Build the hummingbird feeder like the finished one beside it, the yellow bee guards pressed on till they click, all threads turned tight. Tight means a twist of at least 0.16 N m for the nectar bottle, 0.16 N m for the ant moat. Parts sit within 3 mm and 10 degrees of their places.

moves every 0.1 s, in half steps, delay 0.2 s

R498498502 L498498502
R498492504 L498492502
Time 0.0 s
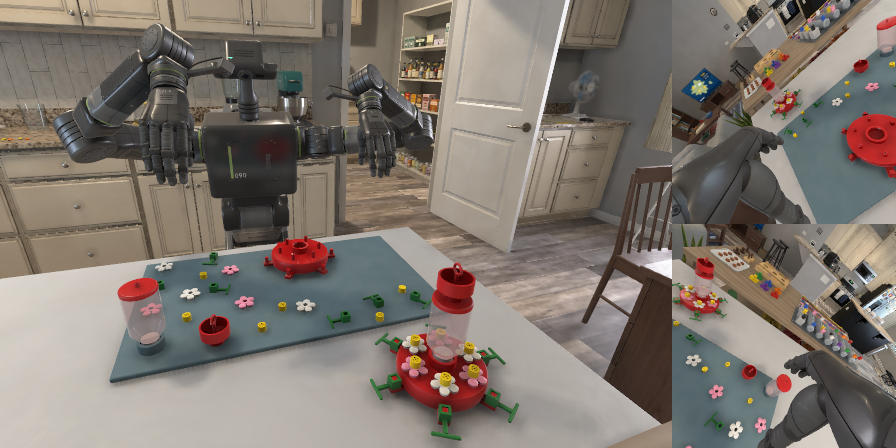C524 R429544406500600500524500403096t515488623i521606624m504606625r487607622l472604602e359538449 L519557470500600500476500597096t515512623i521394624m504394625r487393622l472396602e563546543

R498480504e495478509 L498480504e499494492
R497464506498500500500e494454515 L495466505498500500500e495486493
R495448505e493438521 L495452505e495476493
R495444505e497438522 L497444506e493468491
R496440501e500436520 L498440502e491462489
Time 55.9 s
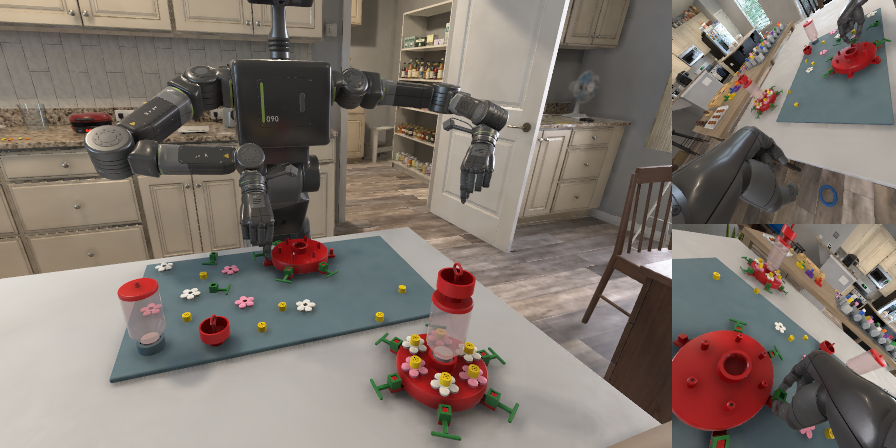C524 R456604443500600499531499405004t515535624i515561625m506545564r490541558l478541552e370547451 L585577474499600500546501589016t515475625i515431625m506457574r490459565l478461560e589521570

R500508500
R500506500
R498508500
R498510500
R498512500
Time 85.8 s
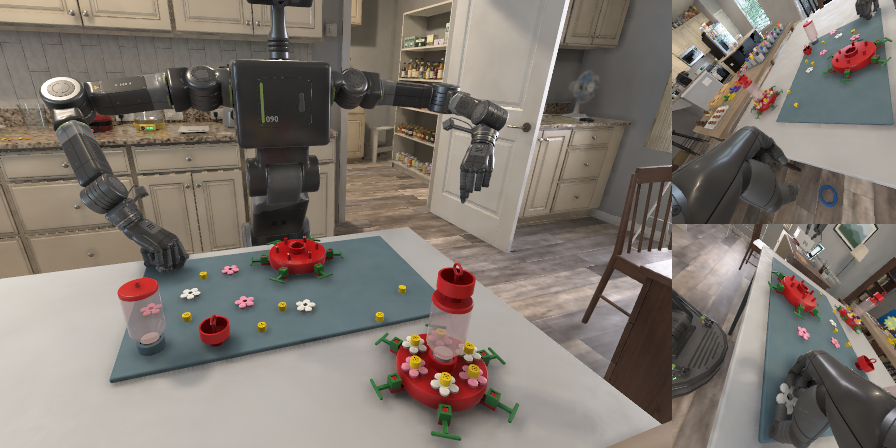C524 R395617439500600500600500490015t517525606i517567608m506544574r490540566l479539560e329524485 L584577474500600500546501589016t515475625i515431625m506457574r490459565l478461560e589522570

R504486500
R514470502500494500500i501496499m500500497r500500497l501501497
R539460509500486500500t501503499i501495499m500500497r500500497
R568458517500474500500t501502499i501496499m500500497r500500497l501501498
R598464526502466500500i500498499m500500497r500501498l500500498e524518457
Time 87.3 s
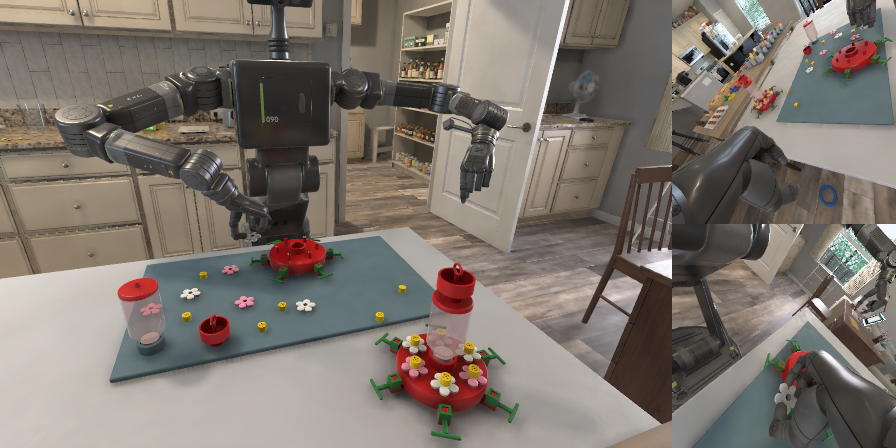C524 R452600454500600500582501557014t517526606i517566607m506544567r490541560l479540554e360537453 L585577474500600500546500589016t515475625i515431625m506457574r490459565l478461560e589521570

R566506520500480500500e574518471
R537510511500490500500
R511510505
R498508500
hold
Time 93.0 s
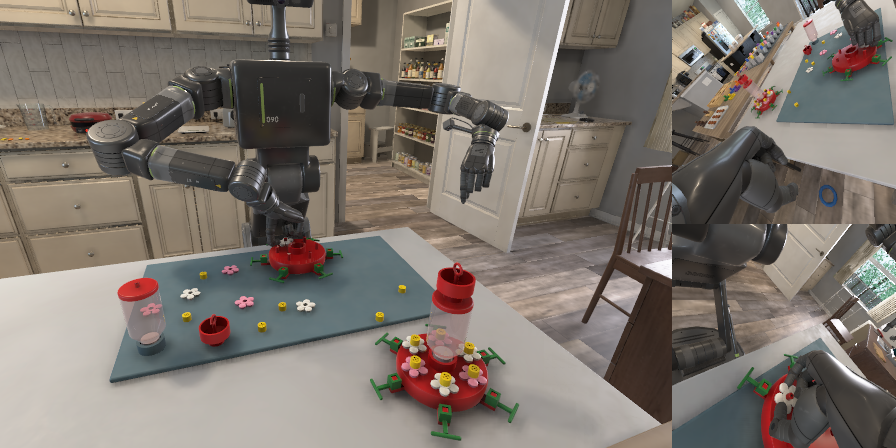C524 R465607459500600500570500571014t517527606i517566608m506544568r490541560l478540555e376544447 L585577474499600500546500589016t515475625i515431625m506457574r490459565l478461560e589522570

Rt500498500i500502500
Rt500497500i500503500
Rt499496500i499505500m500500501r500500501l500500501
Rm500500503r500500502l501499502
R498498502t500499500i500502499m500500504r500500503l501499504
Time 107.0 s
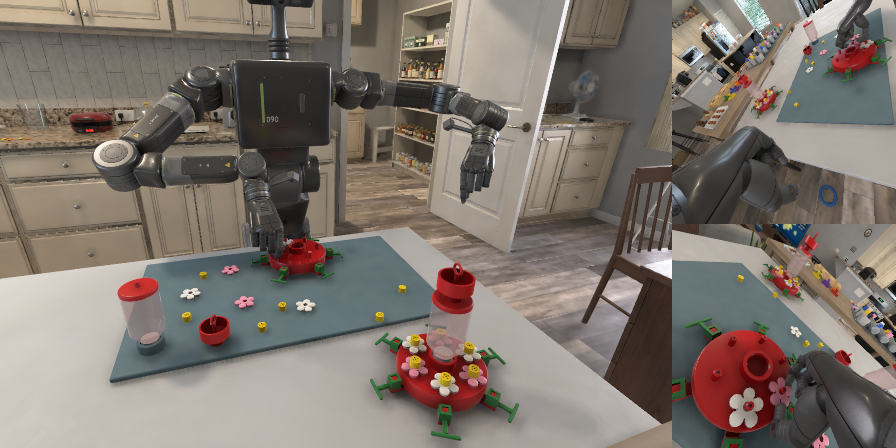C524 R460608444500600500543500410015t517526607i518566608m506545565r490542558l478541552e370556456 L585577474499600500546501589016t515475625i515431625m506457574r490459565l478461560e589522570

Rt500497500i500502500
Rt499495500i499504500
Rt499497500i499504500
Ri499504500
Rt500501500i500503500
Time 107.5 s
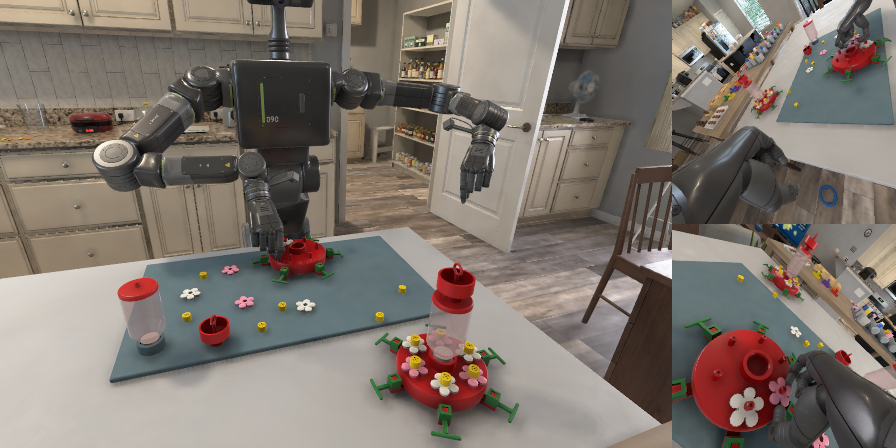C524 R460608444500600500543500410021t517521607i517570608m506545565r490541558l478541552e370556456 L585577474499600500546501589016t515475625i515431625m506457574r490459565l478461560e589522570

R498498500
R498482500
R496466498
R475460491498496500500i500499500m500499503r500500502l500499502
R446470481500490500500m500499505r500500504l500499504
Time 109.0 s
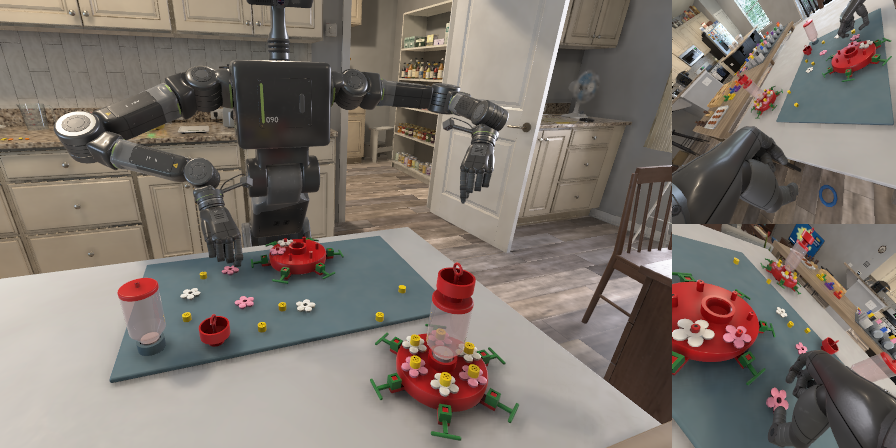C524 R436610436500600500556500417021t516522607i517572608m506544574r490541565l479540559e346542466 L585577474499600500546501589016t515475625i515431625m506457574r490459565l478461560e589522570

hold
R498508502t500495500i499505500
R500520502
R500528500500502500500
R500530500
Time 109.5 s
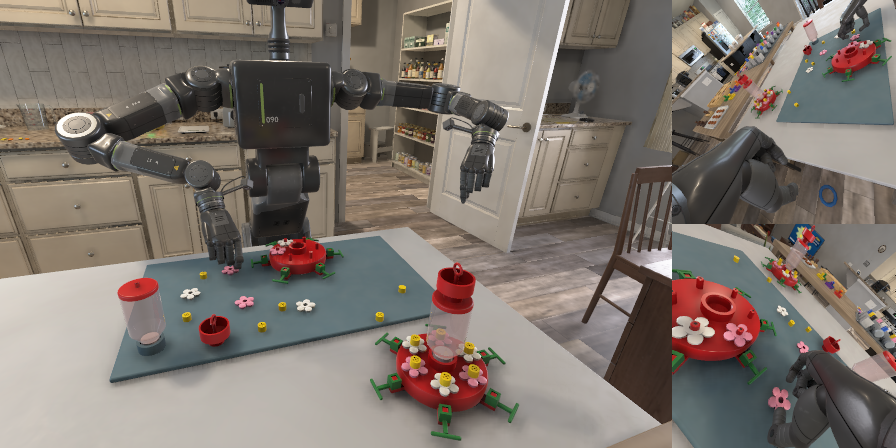C524 R436612436500600500556500417027t516518607i516576608m506544574r490541566l478540559e346543466 L585577474499600500546501589016t515475625i515431625m506457574r490459565l478461560e589522570

R498522500
R498516500
hold
Rt499499500
hold
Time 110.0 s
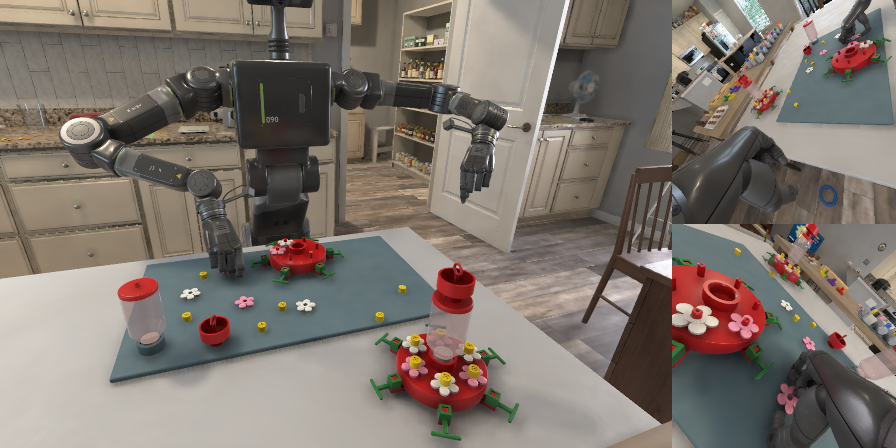C524 R436617436500600500556500417028t516517607i516577607m506544574r490541566l478540559e347545467 L585577474499600500546501589016t515475625i515431625m506457574r490459565l478461560e589522570

hold
Rt500505500i500495501
hold
hold
Rt501503500i501495500
Ri501495500
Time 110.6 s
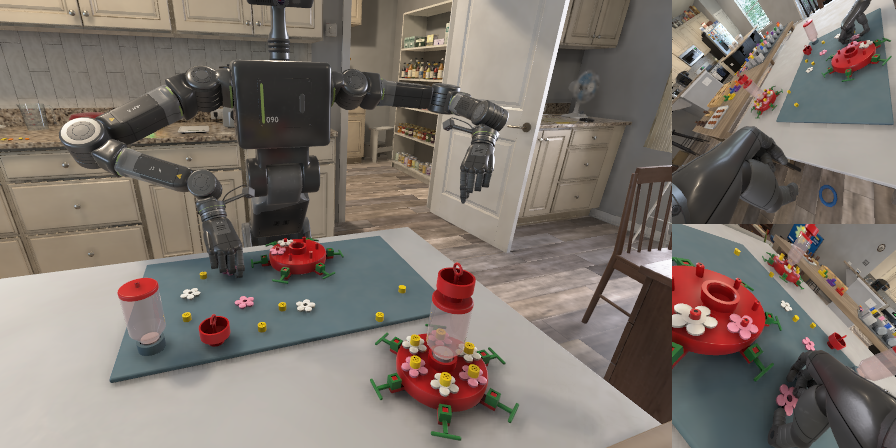C524 R437617436500600499556499417023t516521607i516574608m506544574r490541566l478540559e347546467 L585577474499600500546501589016t515475625i515431625m506457574r490459565l478461560e589522570

hold
Rt500501500i500495500
Rt500503500i500495500
R498504502
Rt501504500i501496501
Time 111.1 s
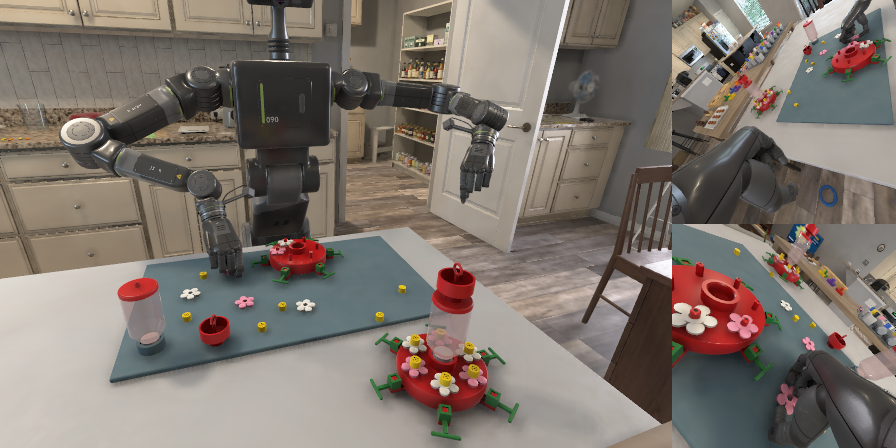C524 R437617436500600499556499417018t517523606i517568607m506544574r490541566l478540559e347546467 L585577474499600500546501589016t515475625i515431625m506457574r490459565l478461560e589522570

Ri501496501
Rt500500499i500499500m500500499
Rt500502499i500497499m500500497r500500497l501500498
hold
R498496502t500504499i500496499m500500497r500500497l501500497
R498482502500498500500m500500497r500500497
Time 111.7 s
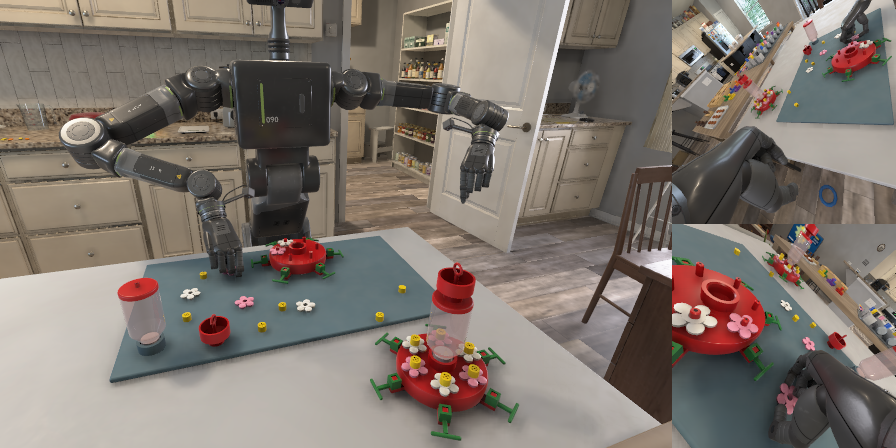C524 R437617436500600499556499417015t517525606i517566607m506544572r490541564l479540558e347546467 L585577474499600500546501589016t515475625i515431625m506457574r490459565l478461560e589522570

R503462504500492500500i501495499m500500497l500500498
R515440508500482500500m500500497r500500497l500500498
R536434523500474500500t500501500i501497499m500500497l500500498
R560436536500466500500i500497499r500501498l500501498
R579452548500464500500m500500499r500501500l500501500e545500459
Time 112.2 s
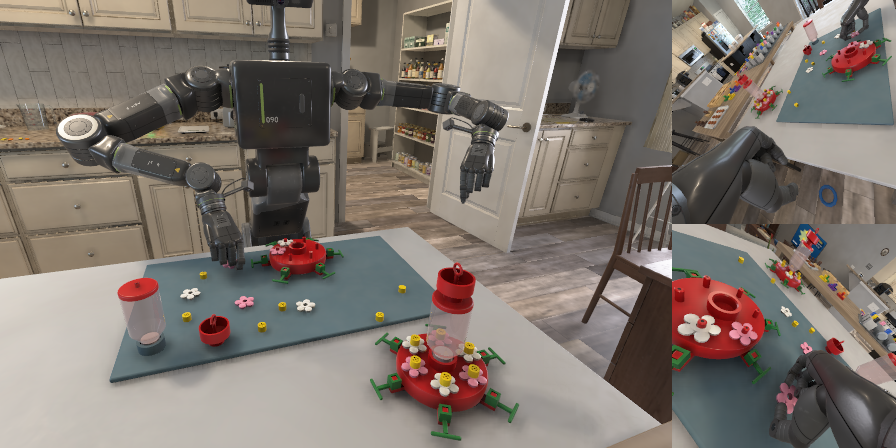C524 R438609437500600499562499421014t517526606i518566608m506544568r490540560l479540555e347542465 L584577474499600500546500589016t515475625i515431625m506457574r490459565l478461560e589522570

R590468551500462500500m500500501e560512453
R594482556500462500500e572518453
R594490558502462500500e578524455
R592494558502462498500e582522460
R586498553500464498500e583520464
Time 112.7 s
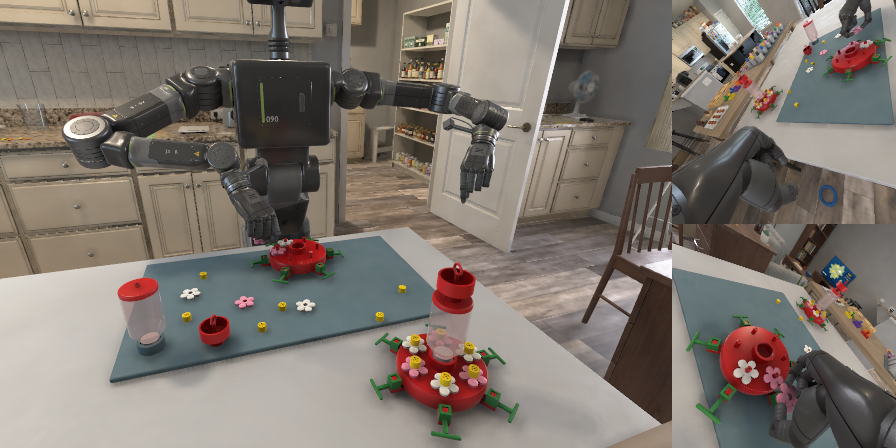C524 R458600449500600499583500444014t517526607i517566608m506544567r490541560l478541554e361545455 L585577474499600500546500589016t515475625i515431625m506457574r490459565l478461560e589521570

R575504548500470498500
R560510538500478500500
R537516525500486500500
R517516512
R502512502
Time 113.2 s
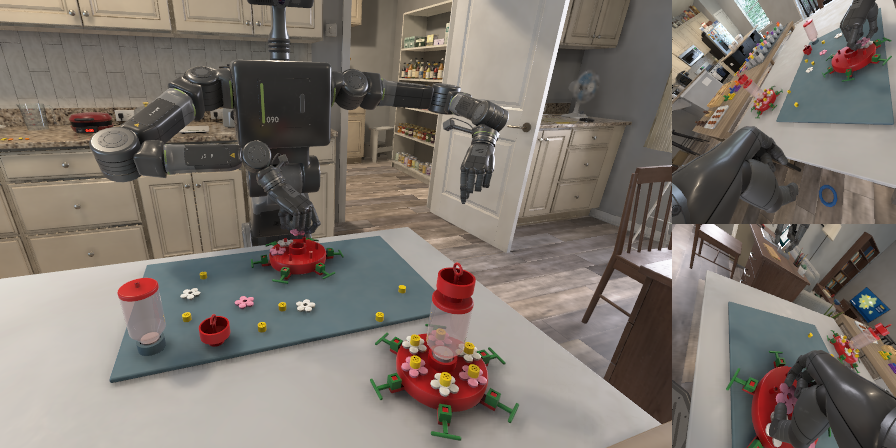C524 R477601461500600500594500466014t517526607i517566608m506544567r490541560l478541554e378549449 L585577474499600500546501589016t515475625i515431625m506457574r490459565l478461560e589522570

hold
R498500500
hold
hold
hold
hold
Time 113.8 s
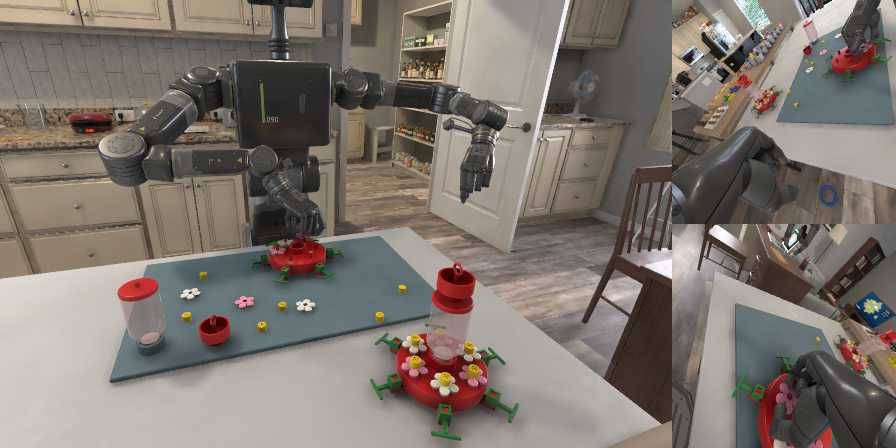C524 R479603462500600500595500468014t517526607i517566608m506544567r490541560l478541554e379551449 L585577474499600500546501589016t515475625i515431625m506457574r490459565l478461560e589522570

R498500500500504500500
R498500502500508500500
R500500502
hold
R498502500
hold
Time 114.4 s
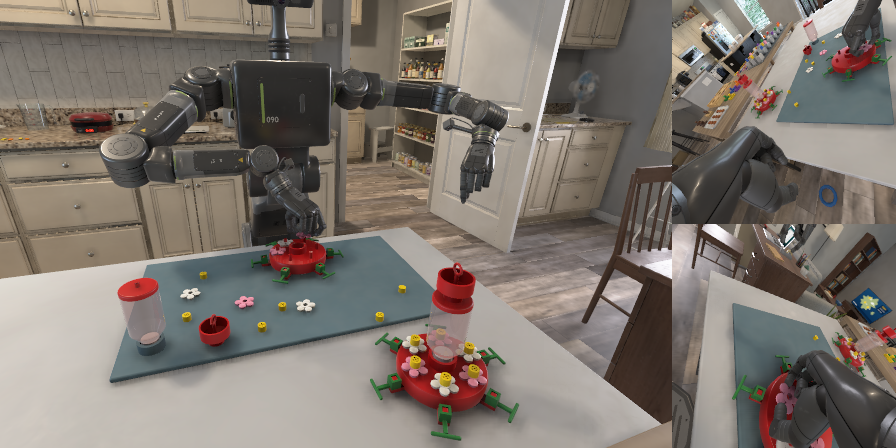C524 R479604462500600500593500464014t517526607i517566608m506544567r490541560l478541554e379552449 L585577474499600500546501589016t515475625i515431625m506457574r490459565l478461560e589522570

R498504500
hold
R498502500
R498502500
R498506500
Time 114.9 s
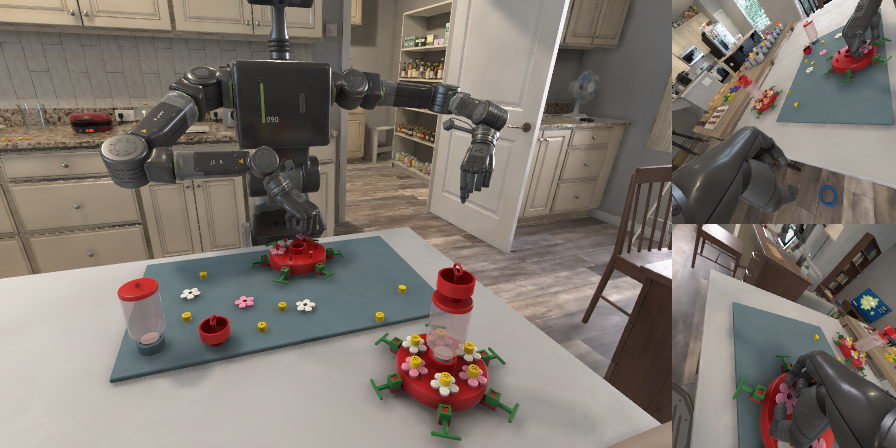C524 R479604462500600500593500464014t517526607i517566608m506544567r490541560l478541554e379552450 L585577474499600500546500589016t515475625i515431625m506457574r490459565l478461560e589522570

R498510500
R498512500
R498512500
R498510500
R498510500
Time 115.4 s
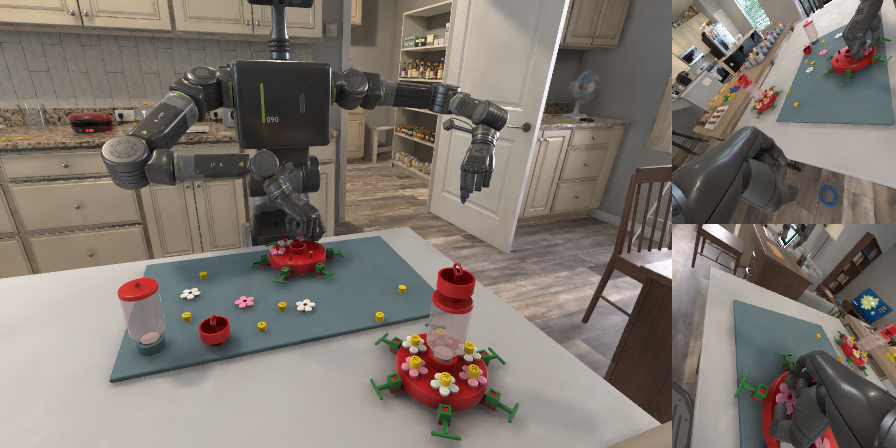C524 R479607462500600500593500464014t517526607i517566608m506544567r490541560l478541554e379553450 L585577474499600500546501589016t515475625i515431625m506457574r490459565l478461560e589522570

R498512500
R498512500
R498498500
hold
hold
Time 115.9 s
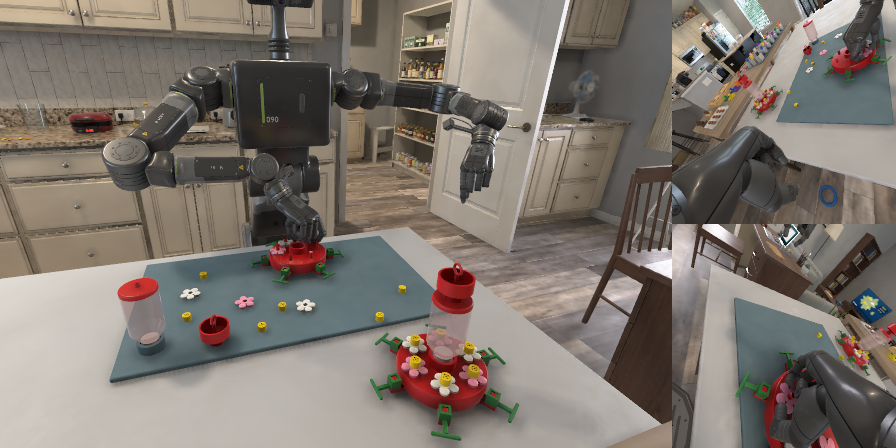C524 R479608462500600499593499464014t517526606i517566607m506544567r490541560l478541554e379554451 L584577474500600500546501589016t515475625i515431625m506457574r490459565l478461560e589522570

hold
hold
hold
hold
hold
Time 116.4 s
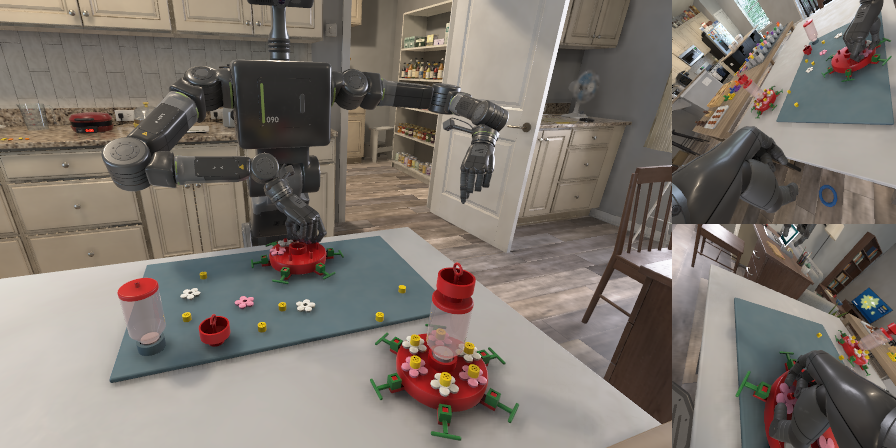C524 R479608462500600500593500464014t517526607i517567608m506544567r490541560l478541554e379554451 L585577474499600500546500589016t515475625i515431625m506457574r490459565l478461560e589522570

hold
hold
hold
hold
hold
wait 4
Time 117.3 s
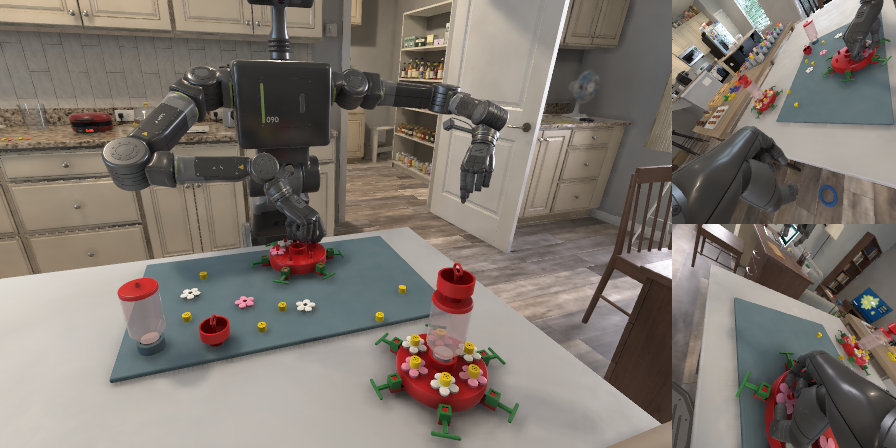C524 R479608462500600500593500464014t517526607i517567608m506544567r490541560l478541554e379554451 L585577474499600500546501589016t515475625i515431625m506457574r490459565l478461560e589522570

hold
hold
hold
hold
hold
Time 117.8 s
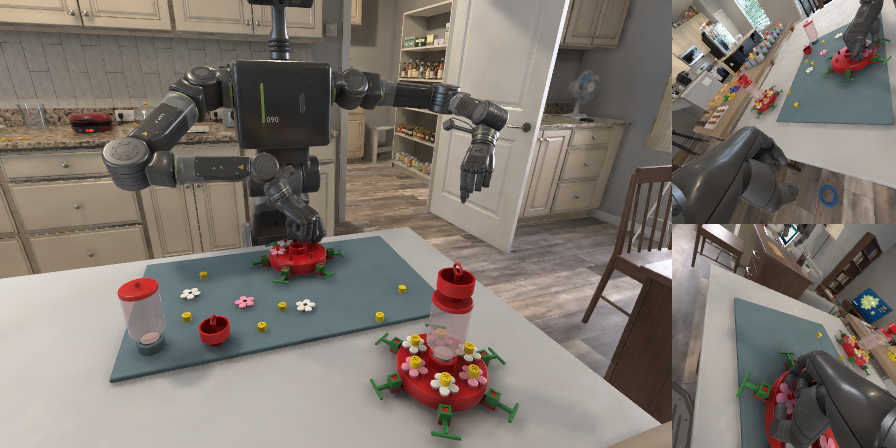C524 R479608462500600500593500464014t517526607i517567608m506544567r490541560l478541554e379554451 L585577474499600500546500589016t515475625i515431625m506457574r490459565l478461560e589522570

hold
hold
hold
Rt499501499m500500501r500500501
Rt499500500i500498500
Rt500499500i500501500m500500499r500500499
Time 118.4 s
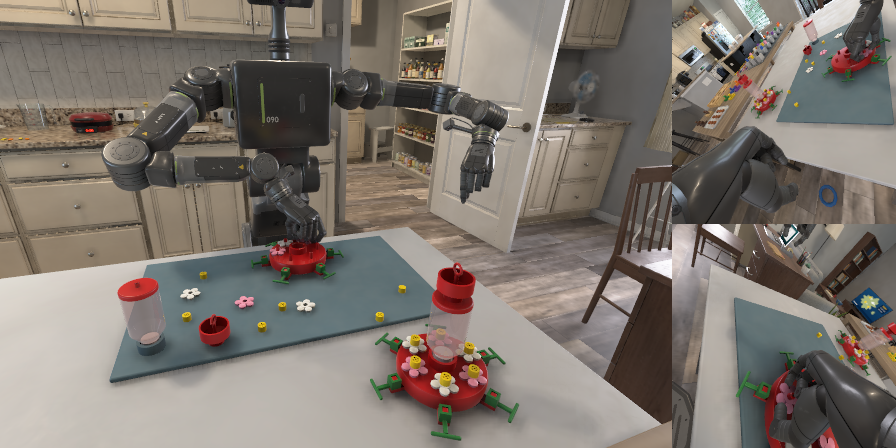C524 R479608462500600500593500464014t517526607i517567608m506544568r490541560l478541554e379554451 L585577474499600500546501589016t515475625i515431625m506457574r490459565l478461560e589522570

Rm500500499r500500499
Rt500498500i500502500
Rt500498500i500502500
Rt500496500i500504500
Ri499504500
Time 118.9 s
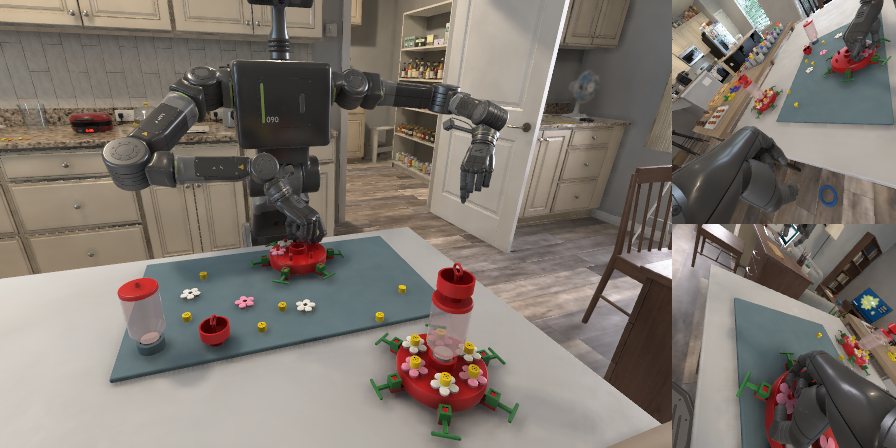C524 R479608462500600500593500464017t517524607i517568608m506544567r490541560l478541554e379554451 L585577474499600500546501589016t515475625i515431625m506457574r490459565l478461560e589522570

Ri499504500
hold
hold
R498486500
R498468500
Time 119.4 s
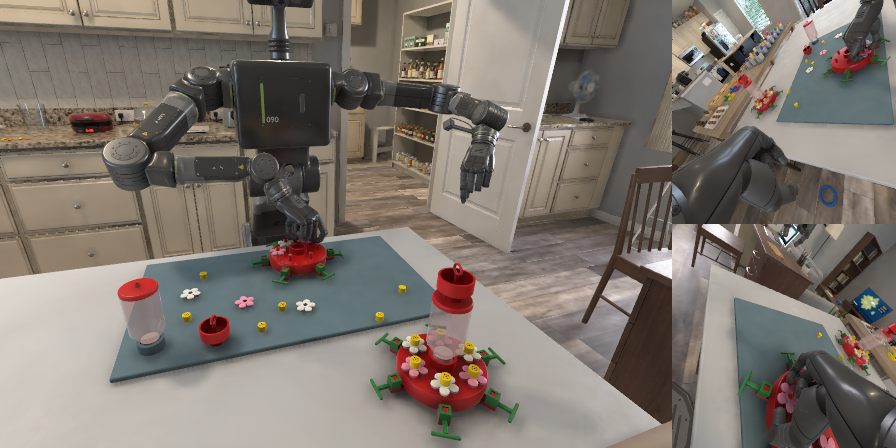C524 R479608462500600500593500464023t517521607i517573607m506544567r490541560l478541554e379554451 L585577474499600500546501589016t515475625i515431625m506457574r490459565l478461560e589522570

R500454480500504500500m500500502r500500502l500500501
R504456450500508500500t500501500i500499500m500500505r500500503l500499503
R506468416500514500500m500500505r500500503l501498503
R509484396500518500500m500500504l501499503
R510494388500520500500r500500502l500500502e508478487
